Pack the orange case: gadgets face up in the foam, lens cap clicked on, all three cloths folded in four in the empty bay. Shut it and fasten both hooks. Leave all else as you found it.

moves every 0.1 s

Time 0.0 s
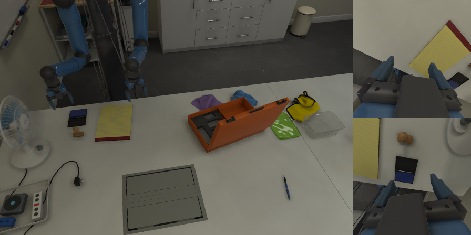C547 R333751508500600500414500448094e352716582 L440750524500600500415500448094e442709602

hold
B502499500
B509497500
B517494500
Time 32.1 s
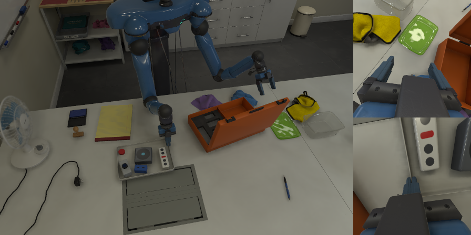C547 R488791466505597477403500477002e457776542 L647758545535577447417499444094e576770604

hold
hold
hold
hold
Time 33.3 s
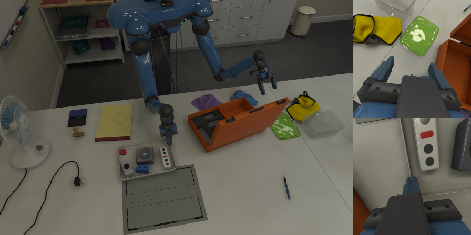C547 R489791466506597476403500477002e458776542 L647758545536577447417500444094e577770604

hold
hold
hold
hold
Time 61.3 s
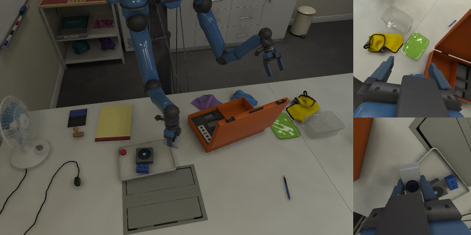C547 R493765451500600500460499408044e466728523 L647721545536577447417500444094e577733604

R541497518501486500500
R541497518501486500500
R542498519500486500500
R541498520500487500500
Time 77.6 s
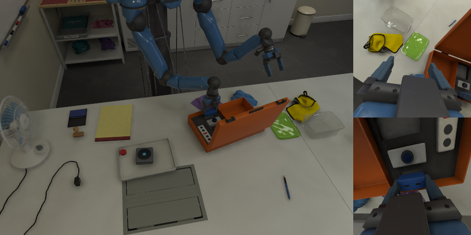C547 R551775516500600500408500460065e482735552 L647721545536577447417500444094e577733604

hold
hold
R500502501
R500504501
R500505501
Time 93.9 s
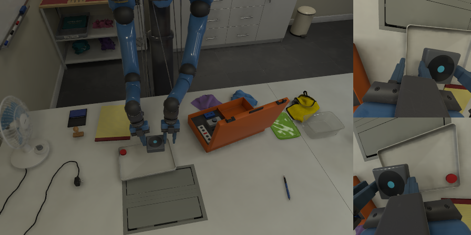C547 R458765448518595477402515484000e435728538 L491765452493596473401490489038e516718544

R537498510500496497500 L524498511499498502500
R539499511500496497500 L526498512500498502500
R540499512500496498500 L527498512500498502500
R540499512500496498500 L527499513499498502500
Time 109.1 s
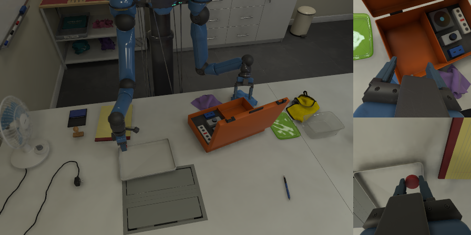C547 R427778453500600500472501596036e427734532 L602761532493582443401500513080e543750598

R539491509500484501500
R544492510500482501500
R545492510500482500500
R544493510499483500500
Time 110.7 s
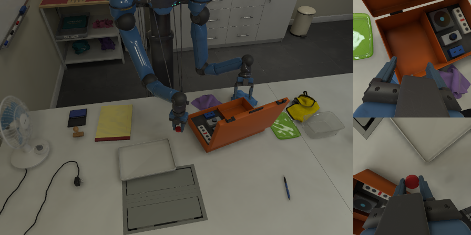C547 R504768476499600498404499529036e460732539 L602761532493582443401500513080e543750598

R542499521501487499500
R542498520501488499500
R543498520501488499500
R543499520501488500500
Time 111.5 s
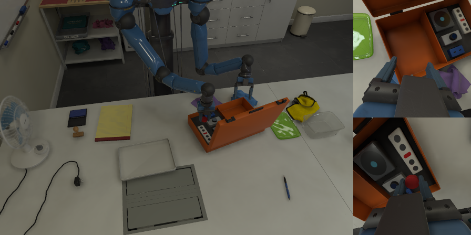C547 R540767494500600500400500495036e480721544 L602761532493582443401500513080e543750598

R539502521500492500500
R531504516500493499500
R521506511500495499500
R510507505
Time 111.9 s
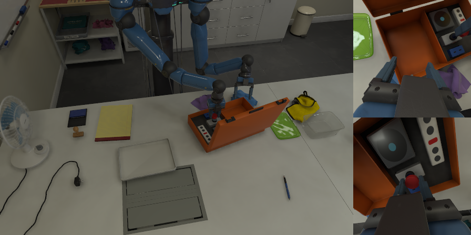C547 R556770502500600500401500483036e489714546 L602761532493582443401500513080e543750598

R502508501
R499507500
R499505500
R500502500
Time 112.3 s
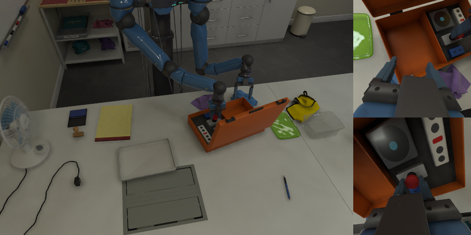C547 R557772503500600500402500483036e489714546 L602761532493582443401500513080e543750598

R500501500
hold
hold
R500502500
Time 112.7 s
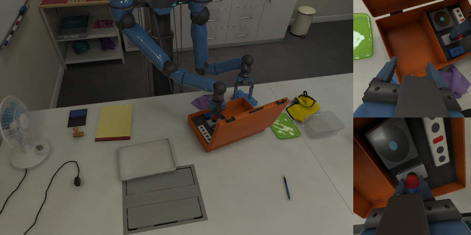C547 R557773503500600500402500483036e489713546 L602761532493582443401500513080e543750598

R500505500
R500506500
R500505500
R500505501
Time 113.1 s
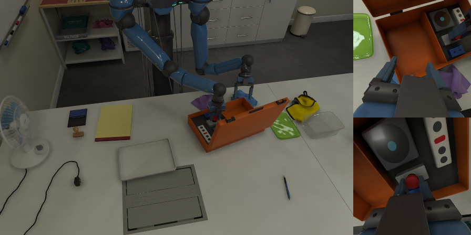C547 R557775503500600500402500483036e489713545 L602761532493582443401500513080e543750598

R500505501
R500503500
hold
R499500500
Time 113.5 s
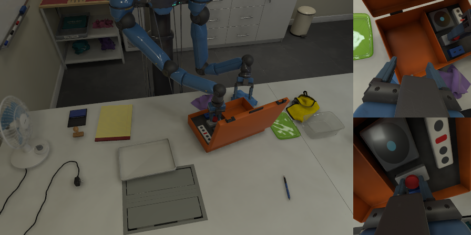C547 R557777503500600500402500483036e489713545 L602761532493582443401500513080e543750598

hold
hold
R500501500
R500503500
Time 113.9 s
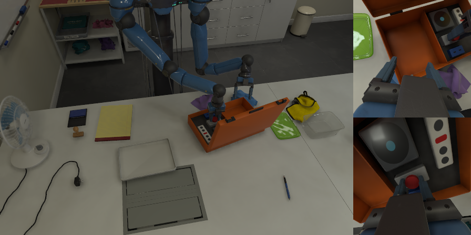C547 R557777503500600500402500483036e489713546 L602761532493582443401500513080e543750598

R500504500
R500504500
R500504500
L500500500500501500500
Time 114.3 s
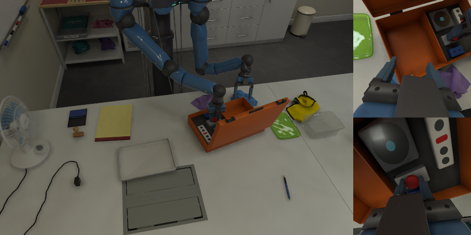C547 R557778503500600500402500483036e490713545 L602761532492582443401500513080e543750598

hold
hold
R500506501
R500508501
R499510501
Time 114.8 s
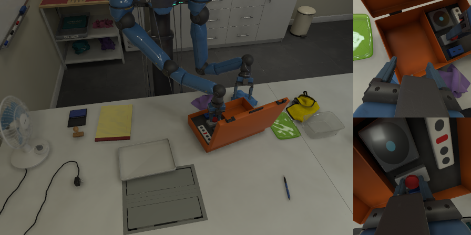C547 R557778503500600499402500483036e490712545 L601761533492582443401500514080e543750598

R499511501
hold
R500511501
hold
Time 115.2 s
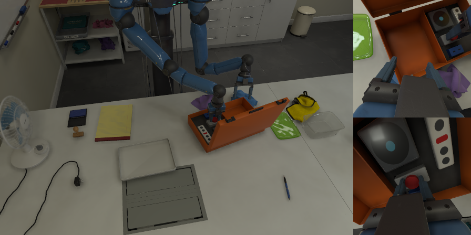C547 R557778503500600499402500483036e490712545 L601761533492582443401500514080e543750598

hold
R500513501
R500516501
R499519501
R499521501
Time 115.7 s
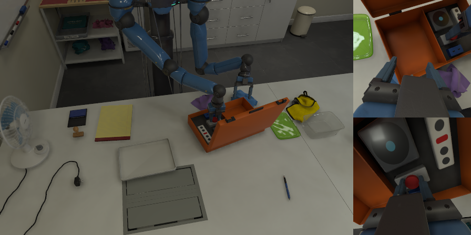C547 R557778503500600499402500483036e490711545 L601761533492582443401501514080e543750598

hold
R499521501
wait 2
R499519501
R499517501
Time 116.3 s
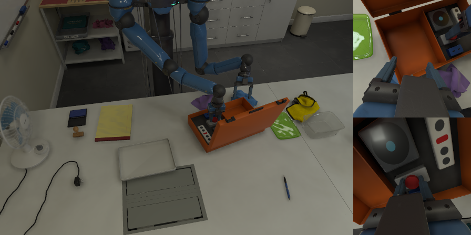C547 R557778502501600499402500483036e490712545 L601761533492582443401500514080e543750598

R499514501
R499511501
R499508501
R499505501
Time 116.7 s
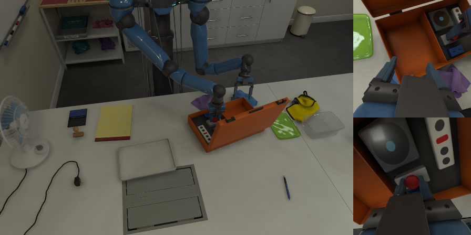C547 R557778502500600499402500483036e490713545 L602761533492582443401500514080e543751598

R500502501
R500499501
R500496501
R499494500
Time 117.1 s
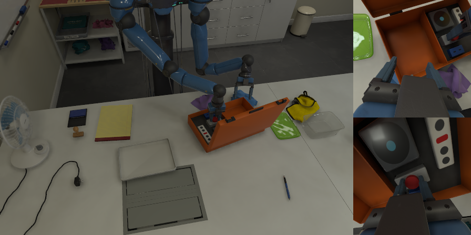C547 R557777503500600500402500483036e489713546 L602761532492582443401500514080e544751597

hold
hold
hold
R500501501
R500502501
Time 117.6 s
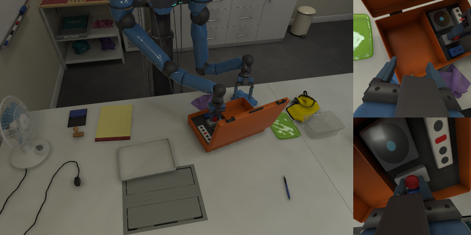C547 R557777503500600500402500483036e489713546 L602761532492582443401500514080e543750598

R500503500
R500503500
hold
hold
R500499500500500500510
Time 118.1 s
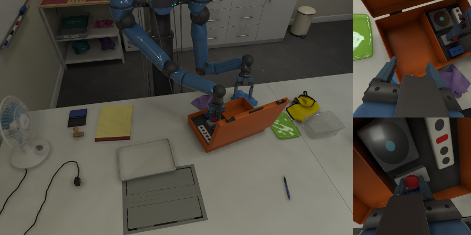C547 R557778503500600500402500483036e489713545 L602761532492582443401500514080e543750598

hold
L500500500
hold
hold
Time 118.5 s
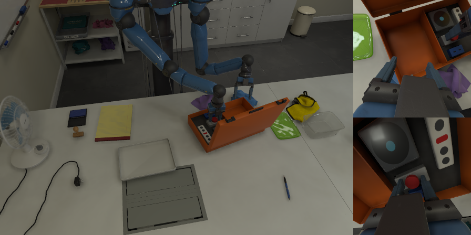C547 R557778503500600500402500483046e489713545 L602761532492582443401500514080e543750598

R500495501 L499499500
R499490501 L497499501
R499485500 L495498502
R498481499500500500497 L494497502
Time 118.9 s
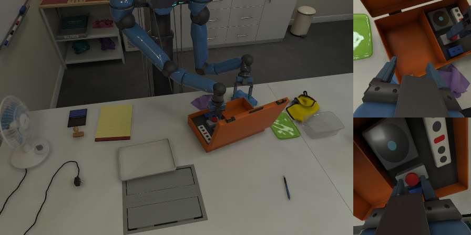C547 R557774503500600500402500483046e489714546 L601761533492582443401500514080e543751598

R492481496499500500500 L494497502500499500500
R483487492498499500494 L493496502500498500500
R473493485496499499500 L491496503499497500500
R463497480495499499497 L491495503499497500500
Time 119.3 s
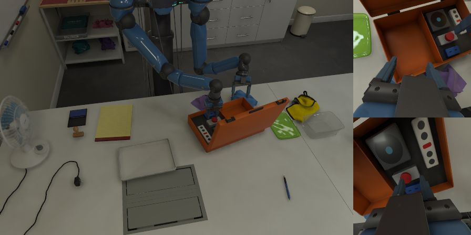C547 R550768499501600496402500482040e484720546 L598759534494582443401500511080e540751599

R459499479495499499500 L491494503500496500500
R459499479494499499497 L491495503500496500500
R459499479494498499500 L492495503499496500500
R460499479495498500500 L492495503499496500500
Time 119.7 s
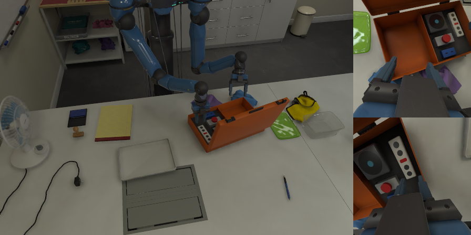C547 R534767490503599489402501480034e471730547 L594757535497582442400500506080e535751601

R460499479494499500500 L492495503500497500500
R460499478494499499496 L492496503500497500500
R460503478495499499500 L494497502
R460506479495499499500 L496498501499499500500
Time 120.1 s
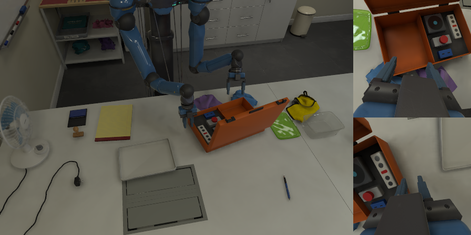C547 R516767481505598480403501477030e460736548 L591755536500581442400501501080e532751603

R461508479495500499500
R462510479495500499500 L500500501
R464511480495500500500
R469512482496500500497
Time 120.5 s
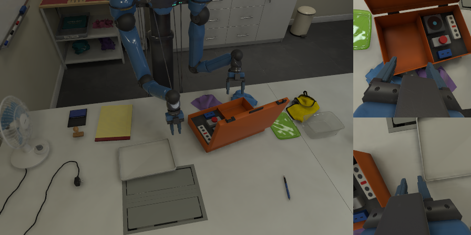C547 R496771470507596472403500477030e450741550 L590755536500581441400501500080e531751604

R479515487497500500500
R489518492499500500497
R494520495
R496520496
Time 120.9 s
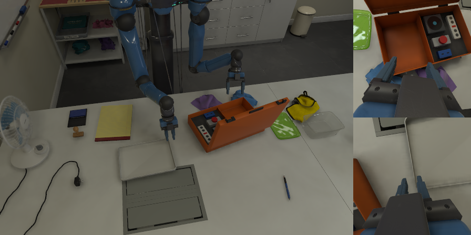C547 R490779466507595470403500477027e447742550 L590755536500581441400501500080e531751604

R497516497
R498511498
hold
R500501500
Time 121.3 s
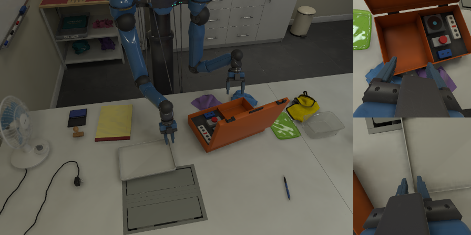C547 R489785465507595470403500477027e446742551 L590755536500581441400501500080e532751604

hold
hold
R500502500
R500504500
R500507501
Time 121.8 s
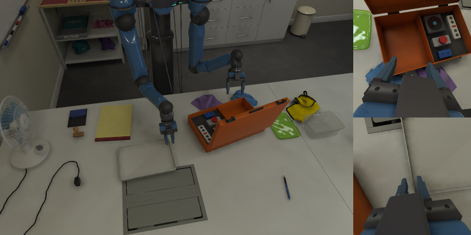C547 R489786465507595470403500477027e446742551 L590755536500581441400501500080e532751604

R500508501
R500509500
R500509500
R500507500
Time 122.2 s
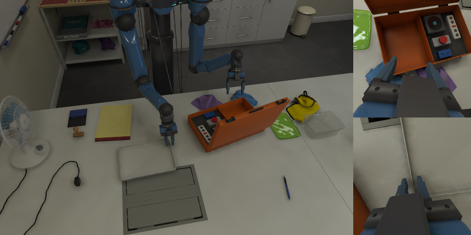C547 R489790465507595470403500477027e446742551 L590755536500581441400501500080e531751604

R500505500
hold
hold
R500501500499500500473
hold
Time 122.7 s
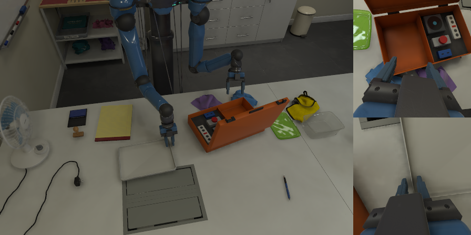C547 R489791465507595470403500477027e446743552 L590755536500581441400501500080e531751604

hold
hold
hold
hold
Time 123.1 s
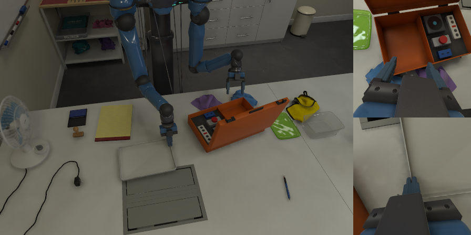C547 R489791465507595469403500477002e446743552 L590755536500581441400501500080e531751604

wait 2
R499498500
R499495500
R500491499
R500488499499500501500
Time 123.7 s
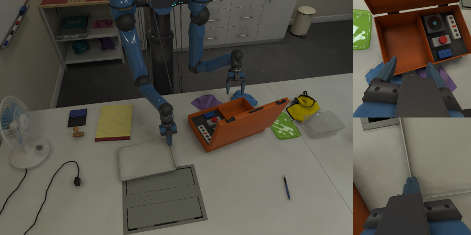C547 R489789465508595470403501477002e446743552 L590755536500581441400501500080e532751604

R500486500
R500486500498500502500
R499488500
R499488500
